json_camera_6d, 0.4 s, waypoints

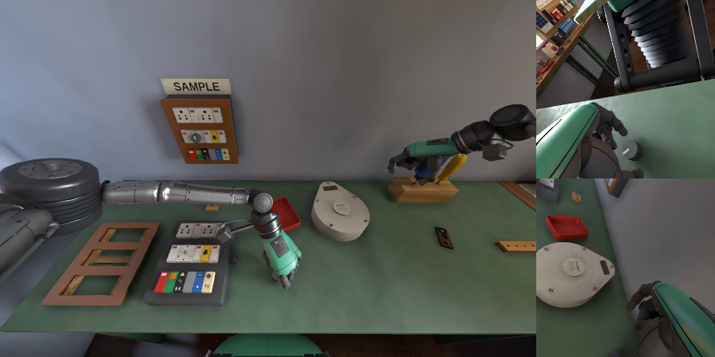R 417 -6 539, 1 74 68, -77 -42 48, 43, tips 15 7 119, 15 86 119, 6 44 74, -10 40 66, -22 39 59. L 25 256 481, 0 73 69, -57 -56 60, 32, tips 15 -15 124, 15 -79 125, 6 -43 74, -10 -40 66, -21 -39 60. Base. Head 0 38. Camera 539, 0 -72 -69
{"right": {"position": [0.417, -0.006, 0.539], "rotation": [-0.637, 0.528, -0.562, -0.771, -0.424, 0.475], "gripper": 0.043, "thumb": [0.015, 0.007, 0.119], "index": [0.015, 0.086, 0.119], "middle": [0.006, 0.044, 0.074], "ring": [-0.010, 0.040, 0.066], "little": [-0.022, 0.039, 0.059]}, "left": {"position": [0.025, 0.256, 0.481], "rotation": [-0.819, 0.392, -0.418, -0.573, -0.563, 0.595], "gripper": 0.032, "thumb": [0.015, -0.015, 0.124], "index": [0.015, -0.079, 0.125], "middle": [0.006, -0.043, 0.074], "ring": [-0.010, -0.040, 0.066], "little": [-0.021, -0.039, 0.060]}, "base": [0.000, 0.000, 0.000], "head": [0.001, 0.662]}

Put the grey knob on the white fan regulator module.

{"right": {"position": [0.416, -0.006, 0.539], "rotation": [-0.637, 0.528, -0.562, -0.771, -0.424, 0.476], "gripper": 0.042, "thumb": [0.015, 0.007, 0.119], "index": [0.015, 0.086, 0.119], "middle": [0.006, 0.044, 0.074], "ring": [-0.010, 0.040, 0.066], "little": [-0.022, 0.039, 0.059]}, "left": {"position": [0.023, 0.258, 0.483], "rotation": [-0.819, 0.389, -0.422, -0.574, -0.567, 0.591], "gripper": 0.023, "thumb": [0.015, -0.021, 0.124], "index": [0.015, -0.074, 0.125], "middle": [0.007, -0.044, 0.075], "ring": [-0.010, -0.040, 0.066], "little": [-0.022, -0.039, 0.059]}, "base": [0.000, 0.000, 0.000], "head": [0.000, 0.661]}
